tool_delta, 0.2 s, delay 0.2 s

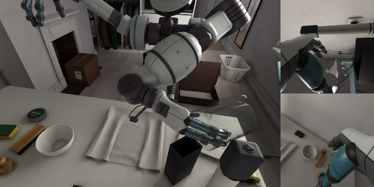R -346 126 647, 0 100 0, -19 0 -98, 119, tips 21 -14 152, 30 130 154, 6 130 155. L 198 346 292, 93 36 4, -18 38 91, 113, tips 9 11 151, 31 -125 152, 5 -121 154. Camera 613, 1 61 79, 100 -1 0

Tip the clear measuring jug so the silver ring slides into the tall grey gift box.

R500500500500500500500 L503499491505488503485t501475504i499517502m500513500
